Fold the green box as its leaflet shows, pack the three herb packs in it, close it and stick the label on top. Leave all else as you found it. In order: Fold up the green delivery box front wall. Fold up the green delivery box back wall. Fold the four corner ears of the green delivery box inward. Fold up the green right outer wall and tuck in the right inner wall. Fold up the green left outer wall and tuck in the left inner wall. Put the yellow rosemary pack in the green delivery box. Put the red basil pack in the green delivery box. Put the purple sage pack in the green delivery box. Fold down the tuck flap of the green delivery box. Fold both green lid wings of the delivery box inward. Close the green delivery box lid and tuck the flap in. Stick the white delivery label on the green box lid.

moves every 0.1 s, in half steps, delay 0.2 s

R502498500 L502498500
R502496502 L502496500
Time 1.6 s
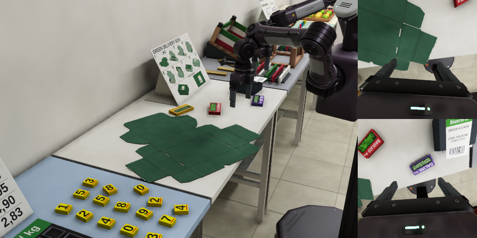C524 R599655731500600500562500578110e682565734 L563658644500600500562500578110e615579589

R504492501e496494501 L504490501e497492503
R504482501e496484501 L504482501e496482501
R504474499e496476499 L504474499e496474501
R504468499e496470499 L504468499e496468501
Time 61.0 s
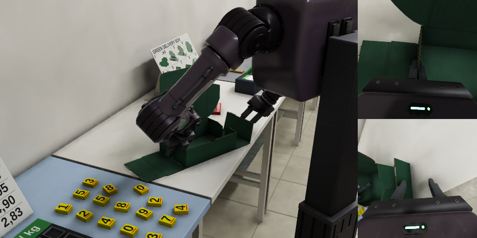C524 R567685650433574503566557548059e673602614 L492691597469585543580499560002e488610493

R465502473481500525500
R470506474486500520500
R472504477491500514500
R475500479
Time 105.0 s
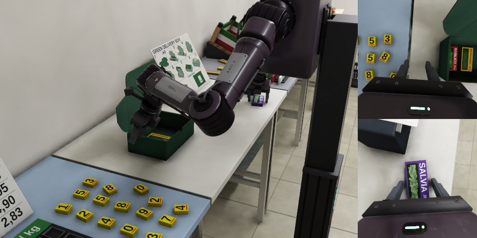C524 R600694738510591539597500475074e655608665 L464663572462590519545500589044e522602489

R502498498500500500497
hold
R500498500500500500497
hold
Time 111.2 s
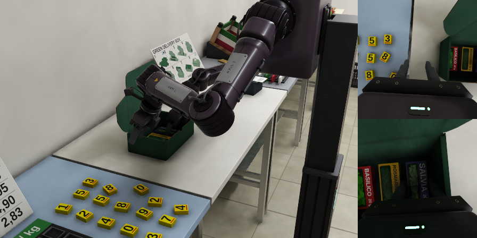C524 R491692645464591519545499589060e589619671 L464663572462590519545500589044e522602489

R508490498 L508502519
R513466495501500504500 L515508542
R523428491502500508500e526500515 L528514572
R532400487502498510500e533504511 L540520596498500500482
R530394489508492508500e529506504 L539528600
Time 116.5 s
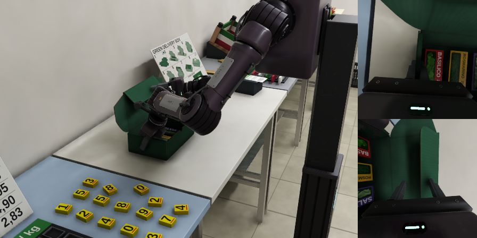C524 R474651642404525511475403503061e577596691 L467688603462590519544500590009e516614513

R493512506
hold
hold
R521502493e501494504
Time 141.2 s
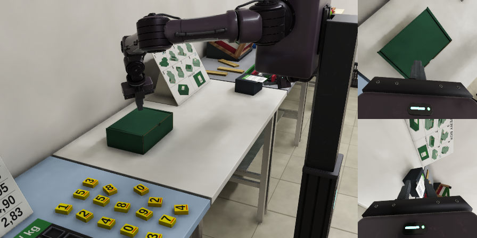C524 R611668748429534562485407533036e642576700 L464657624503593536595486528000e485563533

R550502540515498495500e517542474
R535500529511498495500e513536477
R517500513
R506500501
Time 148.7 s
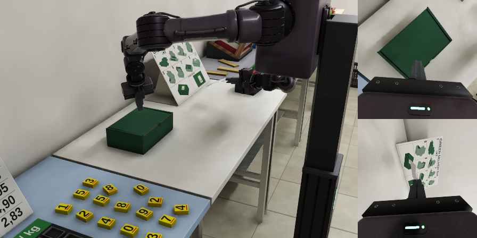C524 R550658711423517561486402510000e640589696 L464657624503593536595486528000e485562533

R421496421500498500500e488572454
R421496421
R421496421500498500500
R421498419500496500500
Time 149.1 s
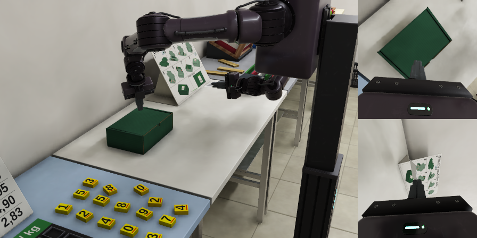C524 R535658696422518560486402510000e637605686 L464657624503593536595486528000e485562533

R421498419
R421496421
R423494421500498502500
R423496421500496500500e444546431
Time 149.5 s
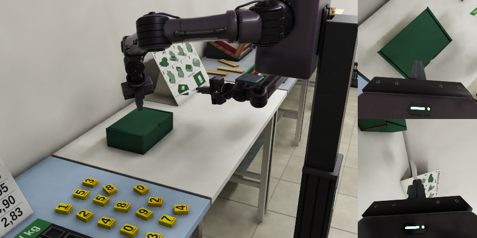C524 R516658679421518559486402510000e626619673 L464657624503593536595486528000e485562533

R422498423
R424498423
R423496421500498500500
R426496426498496500500
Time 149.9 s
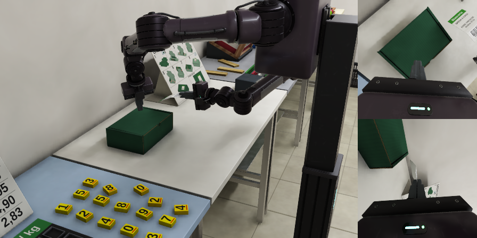C524 R498657662421517558485402510000e612628658 L464657624503593536595486528000e485562533

R434496435
R450496450500498500500
R473498471
R491500488
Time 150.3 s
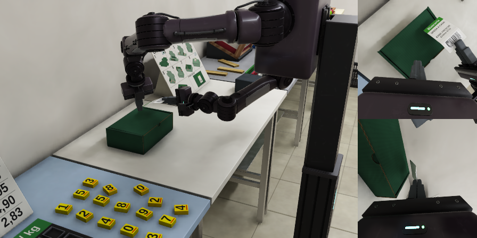C524 R482656646420518557486402510000e598630644 L463657624503593537595486528000e485562533

hold
hold
hold
hold
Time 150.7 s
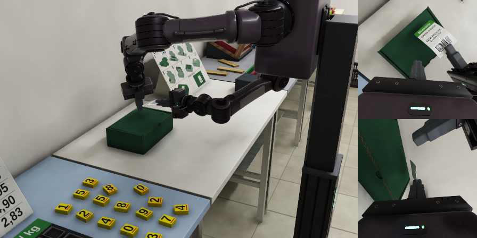C524 R479657643419518557485402510000e596630643 L464657624503593537595486528000e485562533

hold
hold
R505498503
R505498505
hold
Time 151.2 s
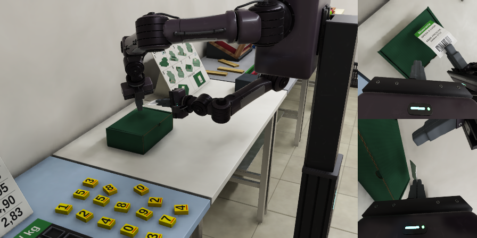C524 R479657643419518556485402510000e597630643 L464657624503593537595486528000e485562533

hold
hold
R495506497
R486514493
R475524487
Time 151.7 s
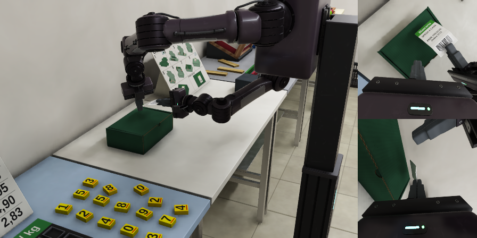C524 R479657644419518556485402510000e596630643 L464657624503593537595486528000e485562533

R472532484 L501500504
R483536487 L496506519
R496536493 L494514538
R505530497 L491518553
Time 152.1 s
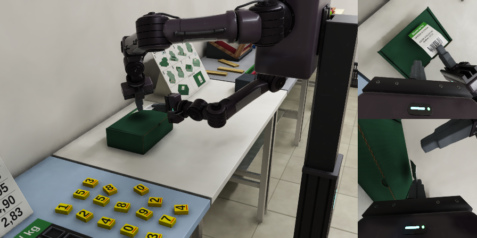C524 R473663641419517557485402510000e590629637 L463657625503593537595486528000e485563536

R508524500 L489520560
R506514499 L489522560
R504506499 L488524556
R504502499 L488524550
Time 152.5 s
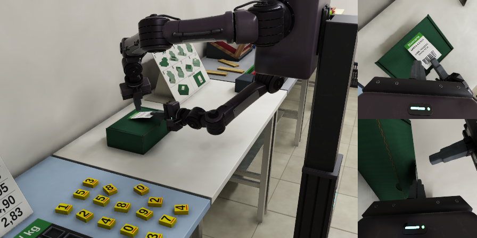C524 R474670640419518557485402510000e589629634 L460662636504593536595485528000e487567550

L491524543
L497524525
L502526508
L502528498
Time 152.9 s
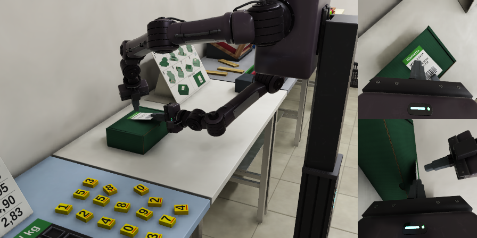C524 R474670640419518556485402510000e589629634 L458668647504593536595485528000e492572563

L503528497
L503522497
L504514499
L502510500
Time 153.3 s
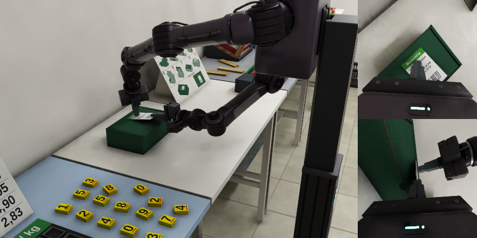C524 R474670640419518556485402510000e589629634 L458674647504593537595485528000e495576566

hold
hold
R502498500498500502513
hold
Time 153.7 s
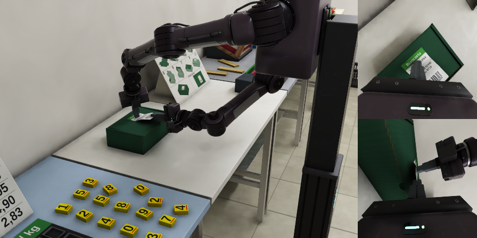C524 R474670640419518557485402509000e589629634 L458674647504593537595485528000e495576566

hold
hold
hold
hold
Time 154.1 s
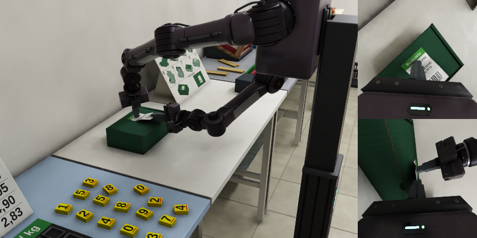C524 R474671640419517557485401509001e589629633 L457674647504593537595485528000e495576567

R502498500
R506498499
R513496495
R528490488
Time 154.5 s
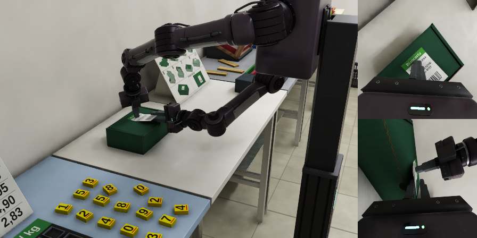C524 R474670640419517557486401510013e589629634 L457674647504593537595486528000e495576567

R542486485500500500540e526506515
R554480486500500500540
R564474494500500500540e557510516 L504506499
R567470514500500500540e571508523 L507496496
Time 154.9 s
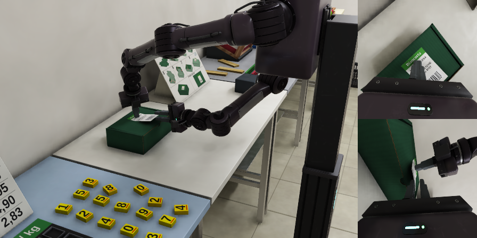C524 R481668637419517556486402510013e596631636 L457674647503593537595486528000e495576567

R567466534500500500540e570502538 L515486493
R567464545500500500536e574498539 L532482487
R566464547e570492538 L545480480e477482454
R554468539 L552486474e482486455
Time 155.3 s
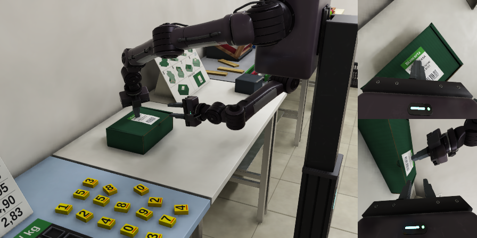C524 R495661641419518556485402511046e613631643 L459673647503593536595486528000e492574561

R539476530 L550494475e487494462
R522488518 L537506482
L524516489
L515520493
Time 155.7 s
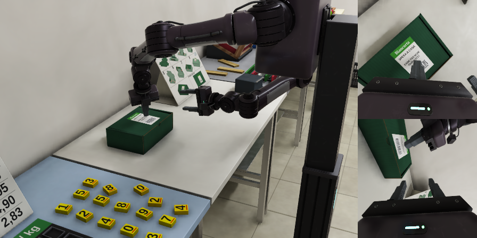C524 R506655649419518556485402510060e622629651 L470671641503593537595486528000e489572552

R502500500 L509518494
hold
L505496497500500500540
L505478495500500500540
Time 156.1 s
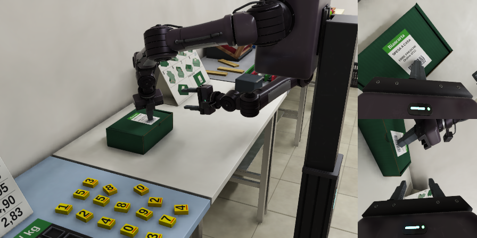C524 R506655650419518556485402510060e622629651 L472675640503593537595486528000e489574551

L500456492500500500540
L491446469500500500540
L484444446500500500540
L480446429500500500540e488462435
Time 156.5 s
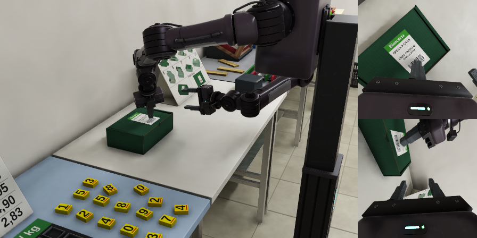C524 R506655650419518556485402510060e622629651 L472668639503593537595486528002e487570546

L478446421500500500537e494460426
L478448419e498466427
L481450422e501470432
L483456434
